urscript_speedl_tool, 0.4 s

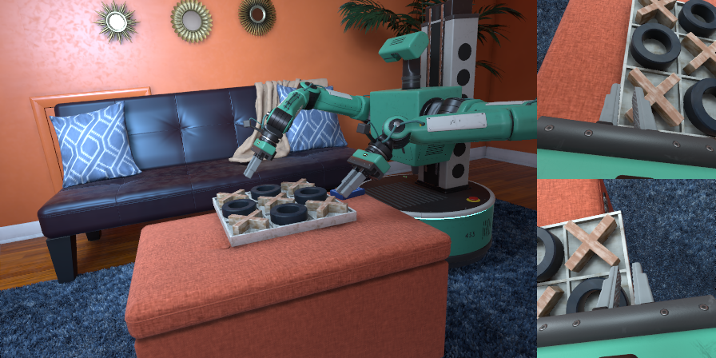R -94 277 1125, -59 79 -17, -28 0 96, 16. L 172 280 852, -74 64 -21, -28 0 96, 17. Camera 788, -2 26 97, 100 9 0

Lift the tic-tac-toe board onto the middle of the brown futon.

speedl(in_tool([0.057, -0.002, 0.050, 0.00, 0.12, 0.01]), a=5) # right
rq_move(217) # right
speedl(in_tool([-0.002, 0.003, -0.003, 0.00, 0.00, 0.00]), a=5) # left
rq_move(216) # left
